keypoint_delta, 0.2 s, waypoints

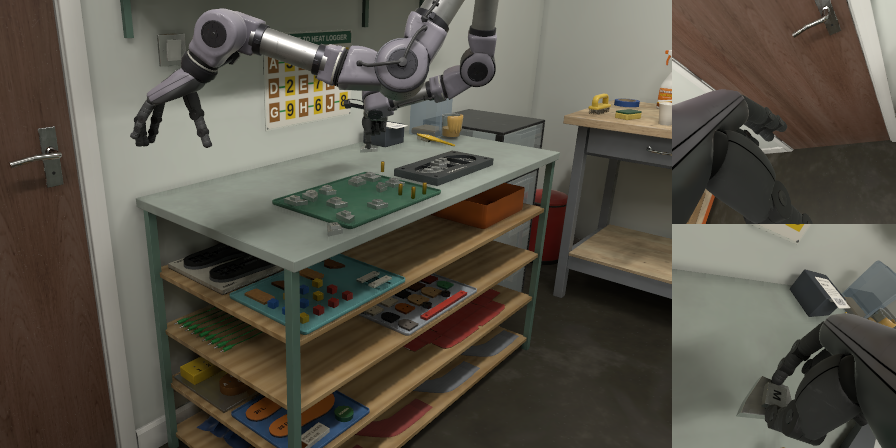R 112 451 1962, 0 100 5, 11 -5 99, 10, tips 15 30 124, 22 65 126, 5 45 63, -12 42 56, -28 39 51. L -295 256 1127, 0 100 0, 98 0 -20, 96, tips 15 12 123, 26 -105 124, 5 -106 125, -16 -106 122, -40 -102 103. Base. Camera 1389, 0 35 94, 100 -1 0

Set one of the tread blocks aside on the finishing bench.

R467498481500499509485500489t501507499i499491498m500500500r500500500l500500500 L500500500t500500500 B500500500
